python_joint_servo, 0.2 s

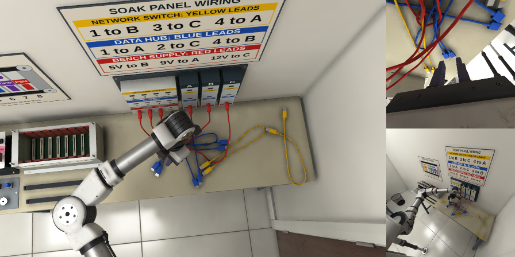R joints -27 88 84 97 87 116 -12, 691 -125 82, -18 30 -94, -86 -51 0, 26. Torso joints 603. Base. Camera 491 -165 1189, 24 -6 -97, -25 -97 0
arm.servo_j([-0.471, 1.536, 1.469, 1.699, 1.520, 2.028, -0.207])
arm.gripper.move(0.026)
torso.move(0.603)
base.move(0.000, 0.000, 0.000)

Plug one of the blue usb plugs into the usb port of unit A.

arm.servo_j([-0.510, 1.530, 1.518, 1.703, 1.552, 2.027, -0.133])
